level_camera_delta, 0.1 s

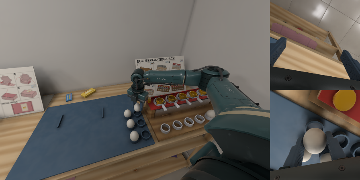R 15 433 430, 0 100 0, 84 0 -55, 42. L -553 304 -84, 0 100 0, -86 0 -51, 110. Base. Head -31 35. Camera 512, 0 58 81, 100 0 0

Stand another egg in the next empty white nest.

R515449498500500500497 L500500500 B500500500
